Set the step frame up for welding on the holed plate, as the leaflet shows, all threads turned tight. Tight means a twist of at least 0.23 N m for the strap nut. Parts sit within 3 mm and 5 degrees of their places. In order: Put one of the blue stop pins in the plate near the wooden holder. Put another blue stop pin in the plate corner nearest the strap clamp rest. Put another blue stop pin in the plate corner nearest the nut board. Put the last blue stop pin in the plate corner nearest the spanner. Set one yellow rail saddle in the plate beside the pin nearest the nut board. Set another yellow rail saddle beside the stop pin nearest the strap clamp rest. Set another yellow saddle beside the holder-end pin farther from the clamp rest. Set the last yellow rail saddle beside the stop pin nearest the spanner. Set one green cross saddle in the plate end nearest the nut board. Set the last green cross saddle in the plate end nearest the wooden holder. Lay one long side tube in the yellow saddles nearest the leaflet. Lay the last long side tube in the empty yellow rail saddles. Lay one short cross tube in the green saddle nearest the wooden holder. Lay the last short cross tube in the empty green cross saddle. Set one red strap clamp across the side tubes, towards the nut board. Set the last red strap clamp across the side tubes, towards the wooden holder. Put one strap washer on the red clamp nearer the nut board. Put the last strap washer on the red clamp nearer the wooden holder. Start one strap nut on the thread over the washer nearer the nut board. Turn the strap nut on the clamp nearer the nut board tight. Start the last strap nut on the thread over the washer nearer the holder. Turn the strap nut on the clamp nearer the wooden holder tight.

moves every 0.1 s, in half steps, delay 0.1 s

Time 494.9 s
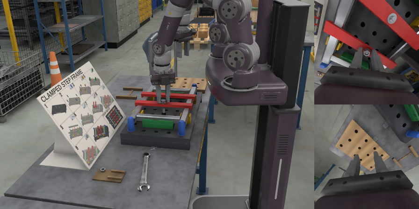C524 R531621668500600500424500435041e558508636 L502639567499600500598501518026e533522548

hold
hold
L500498500500510500492
L500498500500548500492
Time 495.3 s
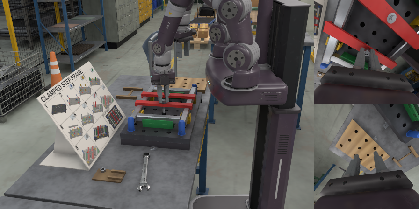C524 R531621668500600500424500435041e558508636 L502639567499600500599501517016e533522548

L500498500500586500492
L500498500500604500500
L501498498502606501500
L503498500502606501500
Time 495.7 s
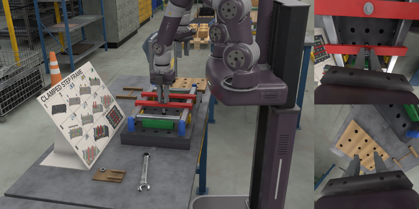C524 R531621668500600500424500435041e558508636 L502639567499600500589501454016e533522548

L503498500500606500500
L503498500500608500500
L503498500500606500500
L503498500500604500500
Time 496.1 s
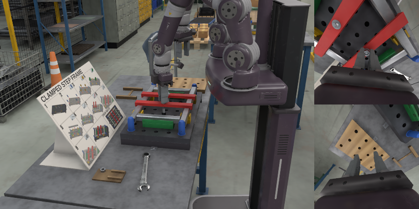C524 R531621668500600500424500435041e558508636 L502639567499600500528501404016e533522548

L503498500500606500500
L501498498500606500500
L502498497500604500500
L502498497500606500500
